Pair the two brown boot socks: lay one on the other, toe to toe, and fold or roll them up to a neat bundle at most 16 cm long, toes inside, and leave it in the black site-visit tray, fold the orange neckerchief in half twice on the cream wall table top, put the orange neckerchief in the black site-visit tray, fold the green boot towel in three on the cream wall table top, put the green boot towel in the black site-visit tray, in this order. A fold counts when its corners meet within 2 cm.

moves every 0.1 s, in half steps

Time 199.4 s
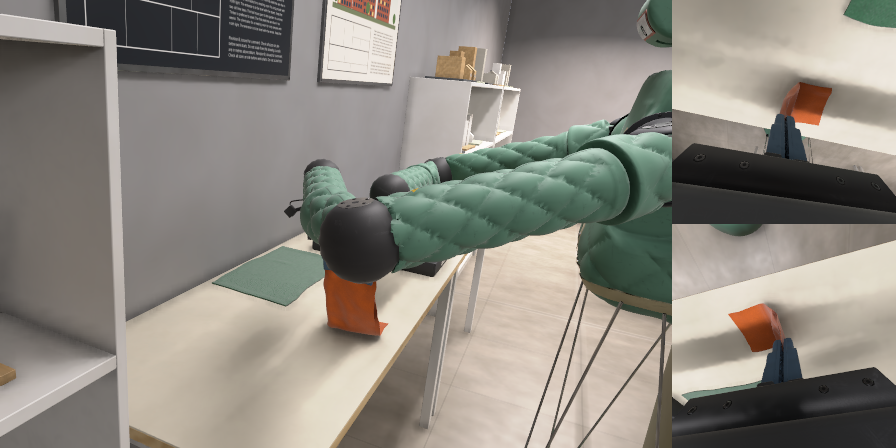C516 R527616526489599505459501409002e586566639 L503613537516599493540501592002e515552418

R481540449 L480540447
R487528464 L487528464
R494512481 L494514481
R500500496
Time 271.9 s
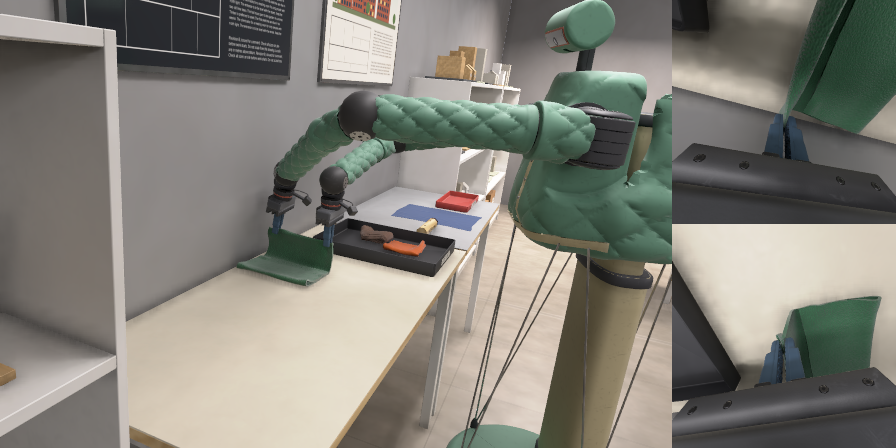C516 R502631643500600510457509410006e564551748 L457631667488598516460510409005e520520561

R465468425527500494500 L464466426527498487500
R464486424529502491500 L464488424529498486500
R465508425528502489500 L465510425531500485500
R468524431528500489500 L468524431532500487500
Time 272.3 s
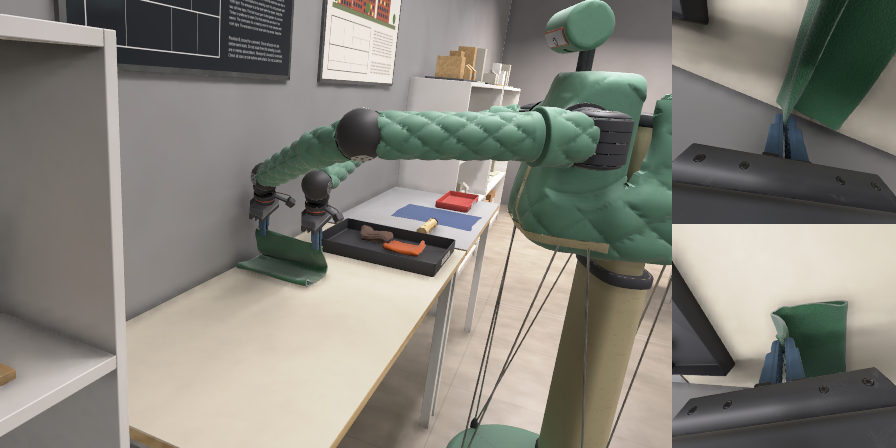C516 R494630627507595530458530415006e548548723 L449630651498593536463533413005e520528538

R472534438525500491500e455520370 L473534439528498489500
R476538445521500493500e464518378 L474538446522498490500
R481544453518500495500e475528390 L479544454518498492500
R484546463511500496500 L484546463515498494500
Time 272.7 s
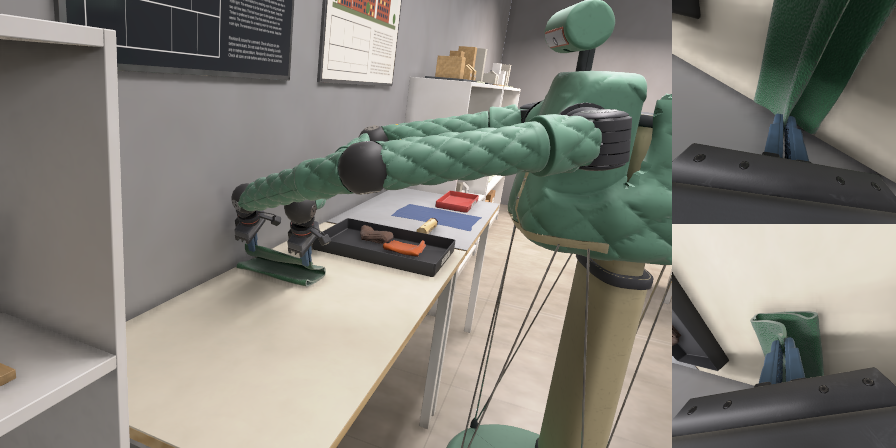C516 R488640615513589544460545420006e540551699 L443640639505586550467549419005e523544526

R487542473508500498500 L488540475509498495500e509552520
R492534482505500497500 L492532482505500497500e503530530
R497520490 L495514491e500522532
Le501522527
